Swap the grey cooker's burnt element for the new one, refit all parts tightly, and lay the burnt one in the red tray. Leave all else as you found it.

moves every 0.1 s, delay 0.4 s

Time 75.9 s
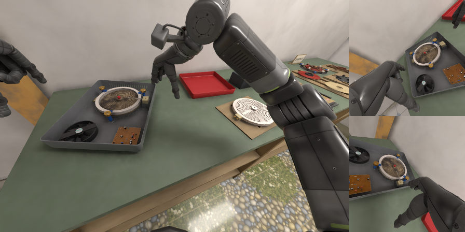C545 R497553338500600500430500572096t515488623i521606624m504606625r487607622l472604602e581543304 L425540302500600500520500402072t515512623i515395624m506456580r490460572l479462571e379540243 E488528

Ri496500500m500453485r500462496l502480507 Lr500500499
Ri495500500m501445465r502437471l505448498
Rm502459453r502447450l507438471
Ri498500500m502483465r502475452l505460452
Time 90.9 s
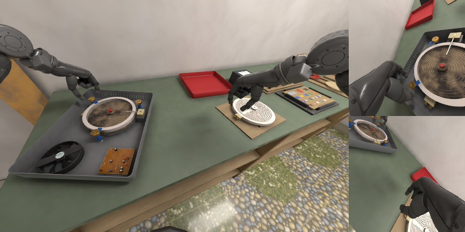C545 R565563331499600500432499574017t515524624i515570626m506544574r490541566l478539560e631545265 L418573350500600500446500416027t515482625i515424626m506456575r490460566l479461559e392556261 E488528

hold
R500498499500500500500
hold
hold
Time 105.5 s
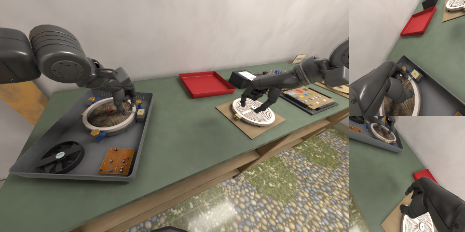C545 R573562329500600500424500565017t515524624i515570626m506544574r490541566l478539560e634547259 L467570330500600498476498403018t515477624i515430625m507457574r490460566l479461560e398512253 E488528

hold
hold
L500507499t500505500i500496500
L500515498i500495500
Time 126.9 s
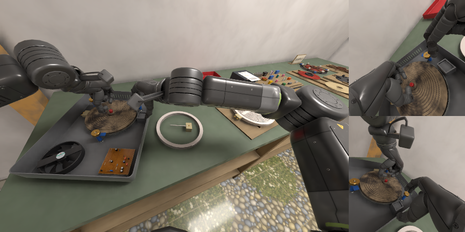C545 R473569331467592520444463574063t515504624i523581625m506583625r490541566l478539560e582544304 L443577336500600500499500400013t517474606i518436607m506457574r490460566l479461559e387541255 E488528

Rt500505500i500495500m500495500 Lt500499501i500499500m500500501r499500500
Rt500505500i500495500m500495500 Lm500500501r500500501
Rt500505500i500495500m500495500
Rt500505500i500495500m500495500
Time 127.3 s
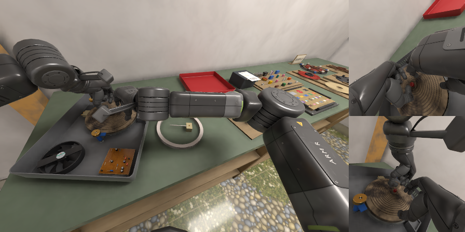C545 R458575331463590524449459575051t515510624i523575625m506576625r490541566l478539560e568548307 L443576336500600500499500400009t518471606i518437607m506457574r490460566l479460560e388541255 E488528

Rt500505500i500495500m500495500
R502499501t500505500i500495500m500495500 L502499500
Rt500505500i500495500m500495500
R502499500t500505500i500495500m500495500
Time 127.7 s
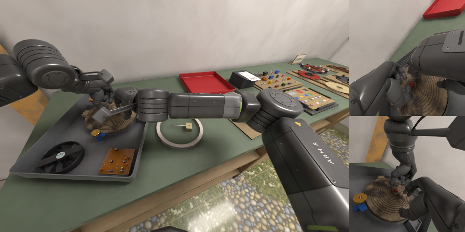C545 R458575331462589524449458575038t515516624i523569625m506570625r490541566l478539560e568549307 L443576336500600500499500400008t518470607i518436608m506456574r490460566l478461560e388541255 E488528

Rt500505500i500495500m500495500
Rt500506500i500495500m500495500 L501498499
Rt500506500i500495500m500495500
Rt500506500i500495500m500495500
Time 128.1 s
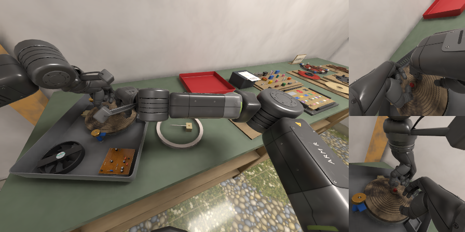C545 R458575331463590524449458575028t515521624i523563625m506564625r490541566l478539560e569549307 L443577336500600500499500400008t518470607i518436608m506456574r490460566l478461560e388541255 E488528

Rt500506500i500494500m500495500
Rt500506500m500495500
Rt500506500m500496500
R501503499t500506500 L501504499
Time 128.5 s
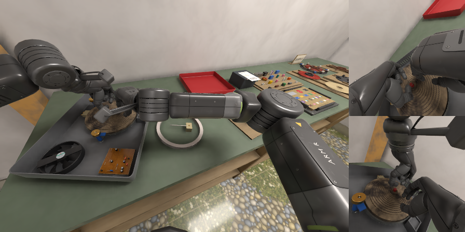C545 R458575331463590524449458575013t515529625i523556626m506557625r490541566l478539560e569549307 L443576336500600500499500400008t518470607i518436608m506456574r490460566l478461560e388541255 E488528

R501512499501500500500t500506500 L500514499
R501519499t500506500 L500520499
R500517500t500505498i500497499m500498499r500500499l501500499 L500517499
R500512500t500509496i499495498m500496497r500500497l501501498 L501510499
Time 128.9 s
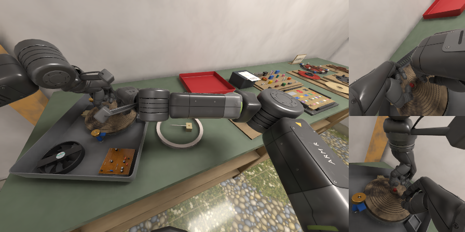C545 R458575331463590524449458575000t515536625i523551626m506551626r490541566l478539560e569549307 L443576336500600500499500400008t518470607i518436608m506456574r490460566l478461560e388541255 E488528

R500509499t500503499i499497499m500498499l501500497 L501504499
R500510499t500508497i498495498m499495498r500500497l500500497
Rt501514494i497491496m499492496r500500497
Rt502516493i497489495m499490494r500500497l501501498
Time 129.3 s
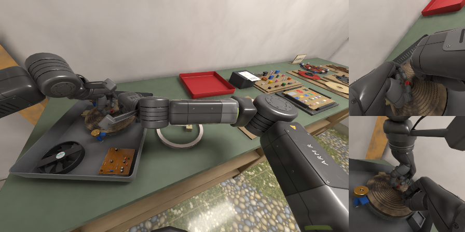C545 R458581331463589525449458575000t516541625i524551626m506551626r490541566l479539560e569553307 L443583336500600500499500400008t518470607i518436608m506456574r490460566l478461560e387544255 E488528

Rr500500497l501501498
R500508500r500500497l501501498
Rm498491496l500500498 Lt500498500i500502500
Rr500501497l500500498 Lt500495500i500505500
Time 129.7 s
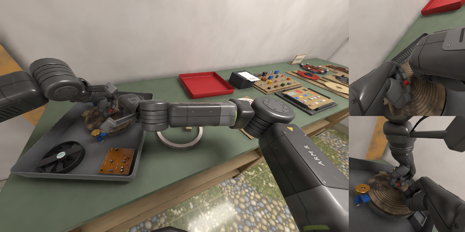C544 R458583332462589526449457574000t515545623i523551626m506551625r490540562l479539556e568555308 L443585336500600500499500400008t518470607i518436608m506456574r490460566l478461560e387545256 E488528

Rl500501498
Li501505500
Rr500501499l500501499 Lt500503500i501505501
Rl500501499 Lt500499498i500503498r500500499
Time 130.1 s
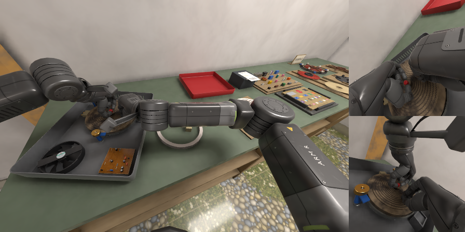C545 R458583332462589526449457574000t515545623i524551625m506550624r490540559l479540553e568555308 L443585336500600500499500400007t518469606i518437607m506456574r490460566l478461560e387545256 E488528

Rr500501499 Lt501487492i502512492m500500497r500500497l501499498
Rr499501499 Lt503477486i505519485
Lt503476484i505522483m500500497r500500497l501500497
Li505523483m500500497r500500497l501500497
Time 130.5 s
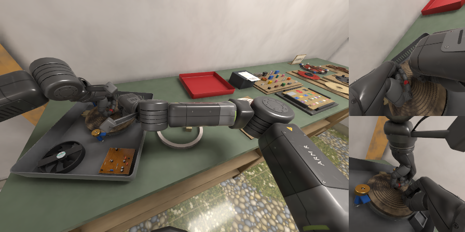C545 R458583332462589526449456574000t515546623i524551625m506550624r490542557l478541551e568555308 L443584336500600500499500400003t518468607i519442608m506457574r490460566l478461560e387545256 E488528

Lt503479487i505520486m500500497r500500497
Lt502484491i504517490m500500497r500500497l500500498
Lt501488493i502513492m500500497r500500497l500500498
L501498499t501489494m500500497l500500498
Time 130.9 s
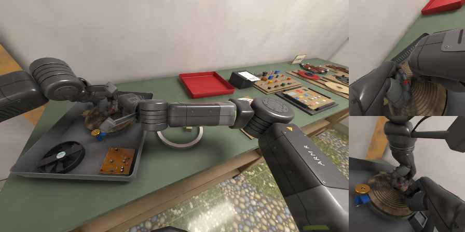C545 R458583332462589526449456574000t515546623i524551625m506550624r490543556l478542551e568555308 L443584336500600500499500400001t518465606i519442608m506456571r490460563l479461557e387545256 E488528

L501496499t501486492i502515490m500500497r500499497l500499498e501494500
L502495499t503483490i497515490m500500497l500499498e501496501
L501494500t504481488i498518487e501497501
L500494500t505478486i504522483m500499498r499499499l500499499
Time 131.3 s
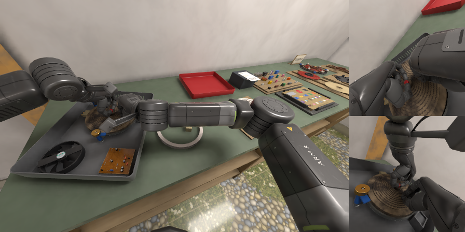C545 R458583332462589526449456574000t515546623i524551625m506550624r490543556l478542551e568555308 L443584336500600500499500400001t518465606i520442608m506456567r490460560l479461554e387545256 E488528

L500494500t504476483i506524480l500499499
L500493500t504475481i506525478r500499499
Lt504473480i506527477r500499499
L500492500
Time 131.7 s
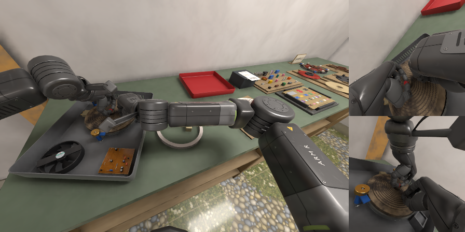C545 R458582332462589526449456574000t515546623i524551625m506550624r490543556l478542551e568554307 L443584336500600500499500400001t517465607i518442609m506456564r490459557l479460552e387544255 E488528

L500492499
L500492500
L500493500
L501493500
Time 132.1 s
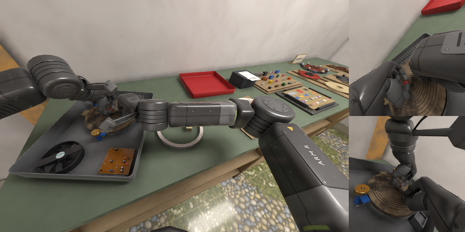C545 R458582332462589526449457574000t515546623i524551625m505550624r490543556l478542551e568554307 L443583336500600500499500400001t518465607i519442610m506455563r490458556l478459551e387543255 E488528

L501493500
hold
hold
Li507528475r500499500
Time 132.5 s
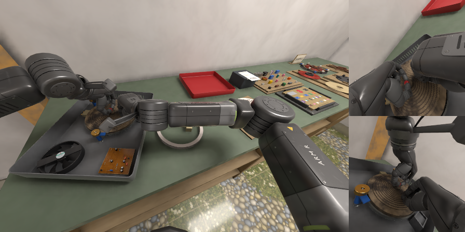C545 R458582332462589526449457574000t515546623i524551625m505550624r490543556l478542551e568554307 L443582336500600500499500400001t518464607i519442610m506455563r490458556l478459551e387543255 E488528

hold
hold
Lt502484490i504518488
Lt501498499i501502499
L501500499t500501500i500499500r500501500
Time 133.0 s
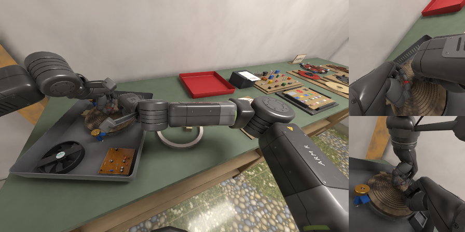C545 R458582332462589526449457574000t515546623i524551625m505550624r490543556l478542551e568554307 L443582336500600500499500400001t518464607i519442610m506455563r490458556l478459551e387543255 E488528

Lt500502500i500498500
Lt500502500i500497500
Lt500503500i500497500
Lt500504499i500495499m500501504r500501502l500501502
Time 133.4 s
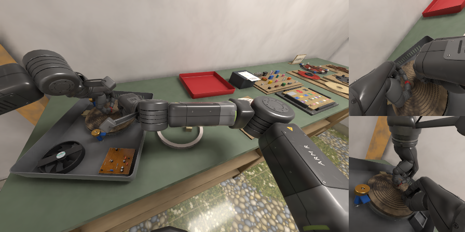C545 R458582332462589526449456574000t515546623i524551625m505550624r490543556l478542551e568554308 L443581336500600501499501400001t518465608i518442610m506455563r490457556l478459551e387543255 E488528

Lt500502499i500497498m500501506r500501506l501502505
Li500499498m500500507r500501506l500501504
Li500501499m500500506r500501503
L500501500m500500505r500500502l500500502
L499505500m500500504r500500502
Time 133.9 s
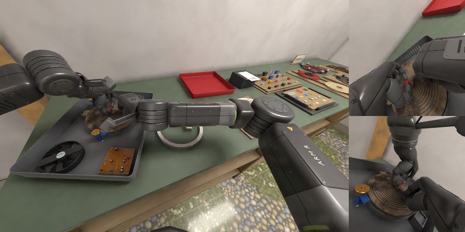C545 R458582332462589526449456574000t515546623i524551625m505550624r490543556l478542551e568554308 L443581336500600500499500400007t518468607i518437610m506456563r490458557l478459551e387543256 E488528

L499507500
Lm500500501r500500502l500500502
Lr500500502
hold
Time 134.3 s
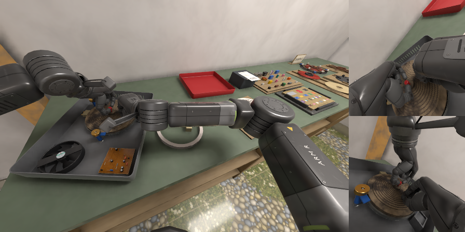C545 R458582332462589526449456574000t515546623i524551625m505550624r490543556l478542551e568554308 L443581336500600500499500400008t518469606i518437608m506456572r490460562l478460556e387543256 E488528

Ll501500501
Lt500498500i500502500l501501501
L500497500t499495500i500505500
L500496500i500505500
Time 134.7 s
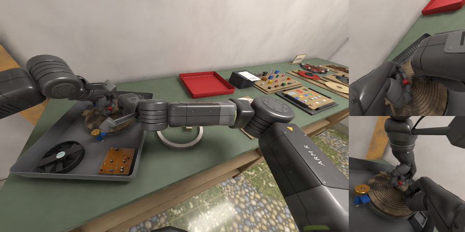C545 R458582332462589526449456574000t515546623i524551625m505550624r490543556l478542551e568554308 L442583336500600500499500400007t518469606i518437608m506456574r490459565l478460559e387544255 E488528

L500496500t500497500i501505500
Lt500500499i500502499
Lt501494495i501507495m500500498r500500498l500499498
L501498499t501488492i502512492m500500497r500500497l501500497
Lt502486492i503513492m500500497l501500497
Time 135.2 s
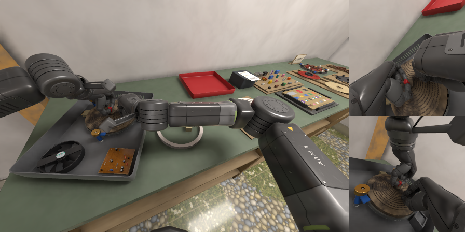C545 R458582332462589526449456574000t515546623i524551625m505550624r490543556l478542551e568554308 L442583336500600500499500400003t517466607i518440608m506456574r490459566l479461559e387544255 E488528

Lt502486493i503514492m500500497r500500497l501500497
L501496500m500500497r500500497
L501494500t502486492m500500497l500500498
L501493499m500500497r500500497l500500498
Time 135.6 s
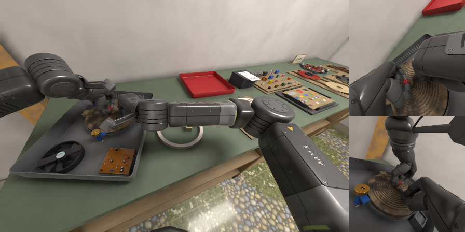C545 R458582332462589526449457574000t515546623i524551625m505550624r490543556l478542551e568554307 L442582336500600500499500400000t518465605i518442607m506456572r490459563l479461557e387544255 E488528

L501491499
L500485499m500500497r499499497l500499498
L500478499
L501474500m500500497
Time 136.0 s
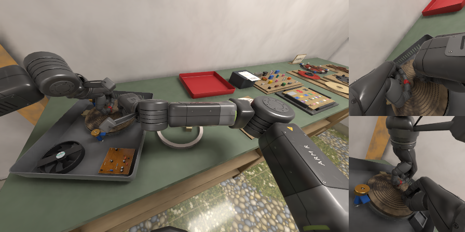C545 R458582332462589526449457574000t515546623i524551625m505550624r490543556l478542551e568554307 L442581336500600500499500400000t518465606i519443607m507456568r491460560l479461554e387543255 E488528

L501475500m500499498r500499499l500499499e504488502
L501484500e503490501
hold
Lr500499499l500499499
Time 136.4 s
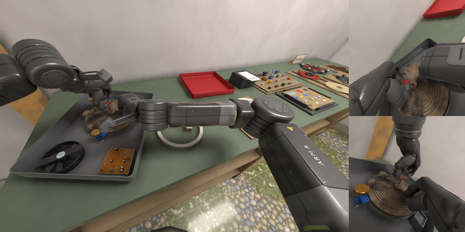C545 R458582332462589526449456574000t515546623i524551625m505550624r490543556l478542551e568554308 L442575336500600500499500400000t518464605i519443607m507456565r490459557l479460552e387541255 E488528

L501499499
hold
R502503499t502512495i498492497m500494498l500500501 L495496499500503500500t501489495i502511494
R502493499t501498499i500504499m501505500r500499504l501498502e501492500 L482491498500508500500t501492496i502509495r500499500
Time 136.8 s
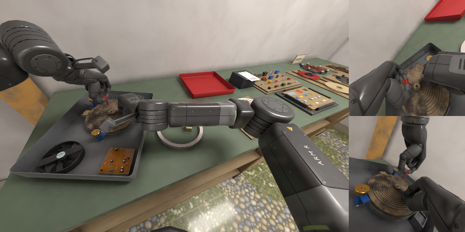C545 R458582332462589526449456574000t515546623i524551625m505550624r490543556l478542551e568555308 L442570336500600500499500400000t518464605i519443607m507455563r490458557l478459551e388537256 E488528

R500483500498502499500t500480501i501517500m501519501r501498508l500499504e495484500 L466488495500514500500t501493497i501508496
R495476501496507497500t499474502i501524501m500520501r500499506l501498505 L451489492500520500500t501494498i501507497
R489479502492514494500t499477502i500519500m500519501 L441493490500525500500t501494498i501506497
R482489504489521491500r500500502l500500502 L437495491500527499500t501495497i501505497
R477495507486525489500r500500502l500500502 L436496492500528500500t501495497
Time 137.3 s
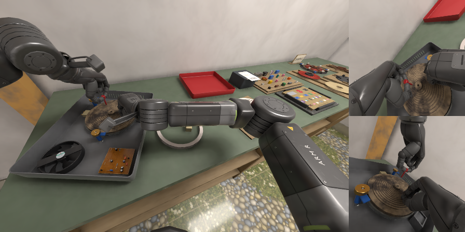C545 R458582332462589525449457575000t515545623i524551626m506550624r489543556l478542551e568553307 L441569336500600500496500400000t517464606i518443607m507455563r490457556l478458551e387538254 E488528

R476498507485527488500r500500502 L437495492500528500500t501495498
R478498507486526488500l500500502 L444495492500525501500i501504498
R480498506487524489500r500499501e434482476 L454495493501521501500t501496498e503497507
R484498505490520491500r500499501e444481474 L467496495500516501500
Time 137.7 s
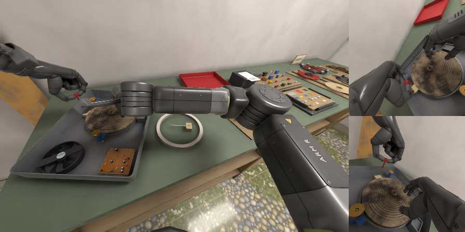C545 R454575333473594522460469586040t515520625i524574625m506574625r490541563l479540556e557545308 L418565333500600500464500407002t517466606i518443608m507455563r490457556l478458551e379542243 E488528

R492497503495512495500e467488482 L483497497500509501500
hold
Rl501499501 L502499499
hold
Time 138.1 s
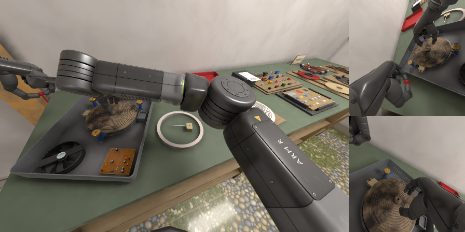C545 R446575335495600507491493599042t515518625i524575625m506575625r490541565l478540559e530538301 L395564329501600500434500425002t517466606i519443608m507455563r490457556l478458551e379544242 E488528

R501500500
R501509499
R502520500
R502521500
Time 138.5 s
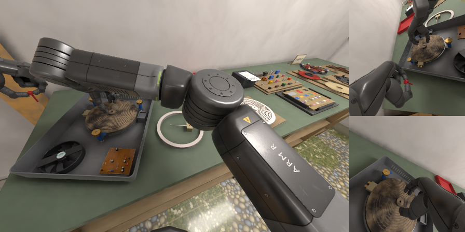C545 R444575336501600502501498600042t515518625i524575625m506575625r490540566l478539559e522535296 L390563329500600500428500430002t518466606i519443608m507455563r490457556l478458551e380543243 E488528

R502515500
R501506499
hold
hold
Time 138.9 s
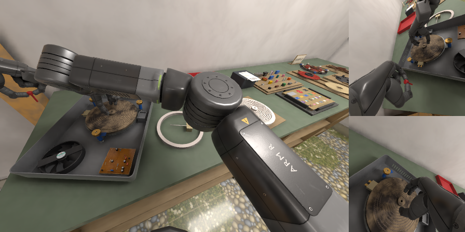C545 R444578336500600503501497600042t515518625i524575625m506575625r490540566l479539560e523537297 L390563329500600500428500430002t518466606i519443608m507455563r490457556l478458551e380543243 E488528

L501500500
hold
Rt500505500i500496500m500496500
Rm500495500
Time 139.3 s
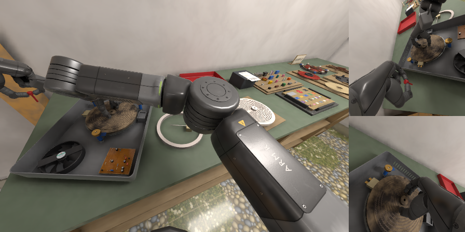C545 R444582336500600503501497600042t515518624i524575625m506575625r490540566l479539560e523539298 L390563329500600500428500430002t518466606i519443608m507455563r490457556l478458551e380543243 E488528

Ri500496500m500495500
Rt501506500i500496500m500495500
Ri500496500m500495500
Rt501506500i500496500m500495500
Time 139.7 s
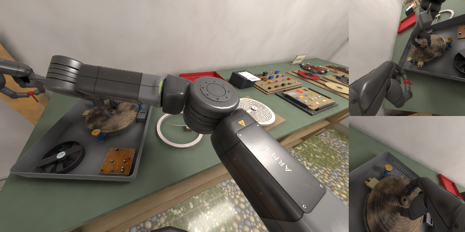C545 R444582336500600502501498600041t515518624i524574625m506574625r490540566l479539560e523539298 L390563329500600500428500430002t518466606i519443608m507455563r490457556l478458551e380543244 E488528

Rt501507499i500496500m500495500
Ri500496500m500495500
Rt500507500i500496501m500495500
Ri500496500m500499500
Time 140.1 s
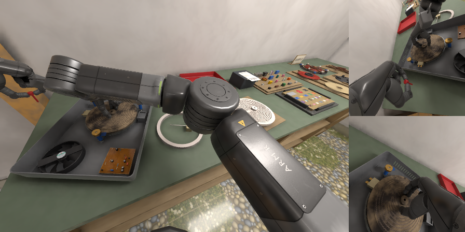C545 R444582336500600502501498600033t514520625i524569625m506567625r490540566l479539560e523539298 L390563329500600500428500430002t518466606i519443608m507455563r490457556l478458551e380543244 E488528

Rt500506500i500495500
Rt500504499i500498499m500497499
Rt501510498i499495499m500494498r500500499l500500499
Rt501517495i498492497m500491496r500500497l501500497
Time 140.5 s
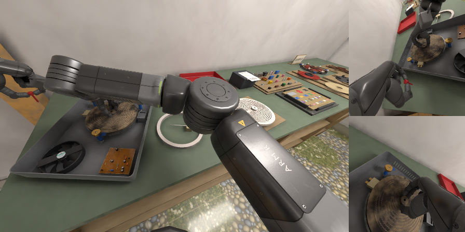C545 R444582336500600502501498600024t515524624i524564625m506562626r490540566l479539560e523539298 L390563329500600500428500430002t518466606i519443608m507455563r490457556l478458551e380543244 E488528

R502501499t502520494i498491497m499490496
R501496500m499491496r500500497l501500497
R501487500i499491497m499490496r500500497l501500497
R501471499r500500497
R502459499r500500497l500500498e495477492
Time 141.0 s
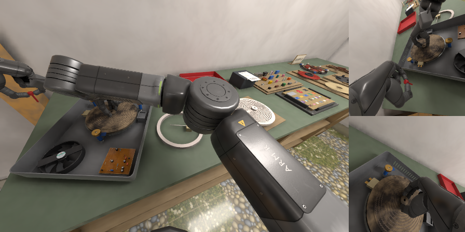C545 R444582336500600502501498600020t515526625i524562625m507561625r490540564l479539558e523539298 L390563329500600500428500430002t518466606i519443608m507455563r490457556l478458551e380543244 E488528

R501453498r500501497l500500498
R501461498
R501478499t501518495i498490497m500492497r500501498l500501498
R502493500
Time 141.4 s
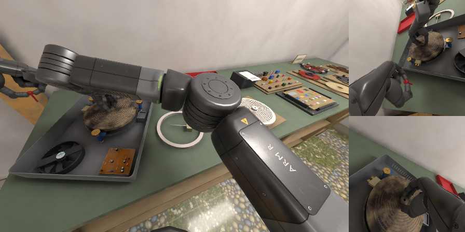C545 R444575336500600503501497600019t515527624i524562625m506560625r490540561l480539555e523537297 L390563329500600500428500430002t518466606i519443608m507455563r490457556l478458551e380542243 E488528

hold
Rm500491496r500501499l500501499
hold
hold
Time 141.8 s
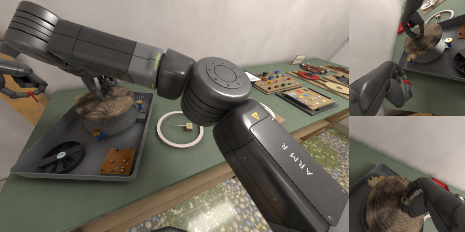C545 R444563336501600503501497600019t515527624i524562625m506561625r490541558l479540552e521529294 L390563329500600500428500430002t518466606i519443608m507455563r490457556l478458551e380543243 E488528

Rr499501499l500501500
hold
R501498498
hold
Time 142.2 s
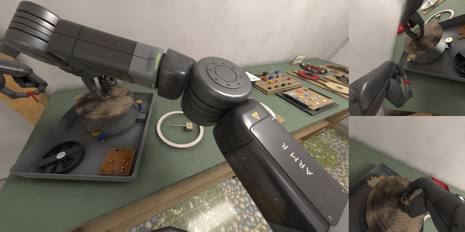C545 R444563336500600503501497600019t515527624i524562626m507561625r490541557l478541551e521529294 L390563329500600500428500430002t518466606i519443608m507455563r490457556l478458551e380543243 E488528

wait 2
B501498500
B503490500
B507478500
B511464500
B515453500
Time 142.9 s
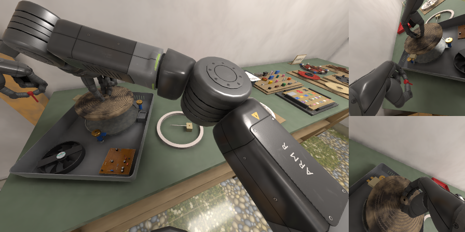C545 R444563336500600503501497600019t515527624i524562626m507561625r490542556l478542551e521529294 L390563329500600500428500430002t518466606i519443608m507455563r490457556l478458551e380543243 E488528

B518445500
B519440501
B520438501
B519439501
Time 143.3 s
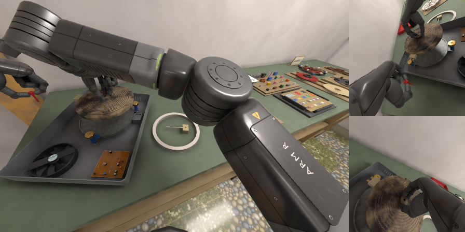C544 R445563336501600503501497600019t515527624i524562626m507561625r490542556l478542551e523529295 L391564329500600500428500430002t518466606i519443608m507455563r490457556l478458551e381543244 E488528

B518444500
B515451500
B512461500
B509473500
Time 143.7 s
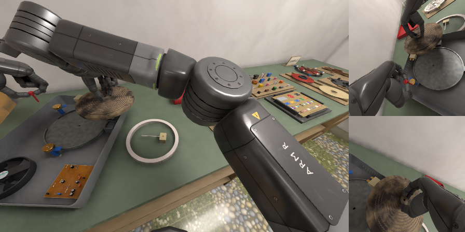C545 R444563336500600503501497600019t515527624i524562626m507561625r490542556l478542551e521529294 L390564329500600500428500430002t518466606i519443608m507455563r490457556l478458551e380543243 E488528

B505486500
hold
hold
hold
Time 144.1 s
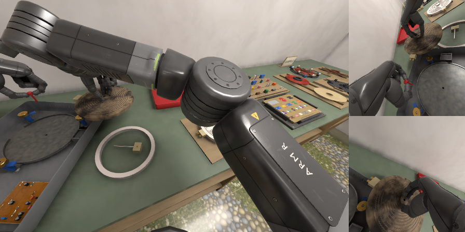C545 R443563336500600503501497600019t515527624i524562626m507561625r490542556l478542551e520529293 L389563328500600500428500430002t518466606i519443608m507455563r490457556l478458551e379543242 E488528

hold
hold
R517498513 L502498499
R531497525500499500500
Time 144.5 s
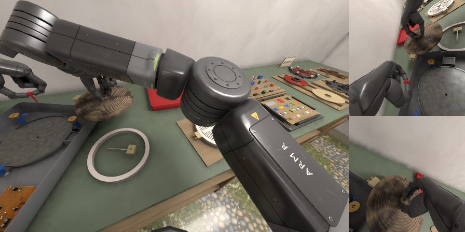C545 R443563336500600503501497600019t515527624i524562626m507561625r490542556l478542551e521529294 L389564329500600500428500430002t518466606i519443608m507455563r490457556l478458551e380543243 E488528

R545497538500498500500
R550498542
R553498545500498501500e541503514
R553498545
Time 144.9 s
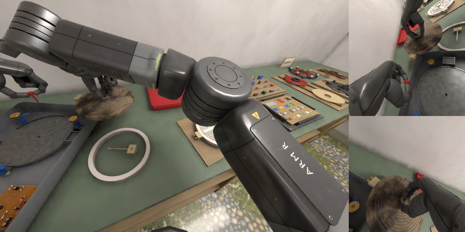C545 R445563337501600503501497600019t515527624i524562626m507561625r490542556l478542551e523529295 L390564329500600500428500430002t518466606i519443608m507455563r490457556l478458551e380543243 E488528

R553497545500498500500 Lt501496499
R552498544500498500500 L501499499
R552498545
R553498545501498500500
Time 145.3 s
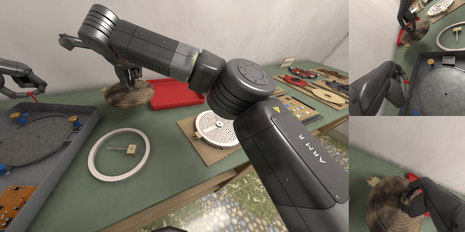C545 R464563354500600502499498600019t515527624i524562626m507561625r490542556l478542551e539531302 L390563329500600500428500430002t518466606i519443608m507455563r490457556l478458551e379543243 E488528

R552498544501498500500e513503502
R551499543500498500500e506503500
R542508535e501507501
R532520525500499501500e502514503
